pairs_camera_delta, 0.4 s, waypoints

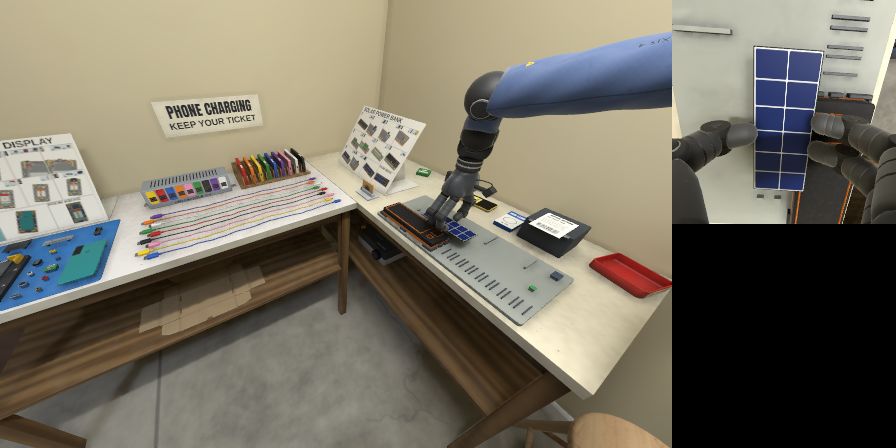R 347 -3 704, 1 80 60, -87 30 -39, 50, tips 0 -38 162, 15 35 162, -15 35 162. Camera 475, 0 -80 -60

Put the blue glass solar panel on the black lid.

position x=-81 y=-27 z=+37 rotation rx=+0.3 ry=-0.2 rz=+0.1 grip=-15 thumb thumb_x=+0 thumb_y=+9 thumb_z=-3 index index_x=+0 index_y=-6 index_z=-2 middle middle_x=+0 middle_y=-7 middle_z=-3
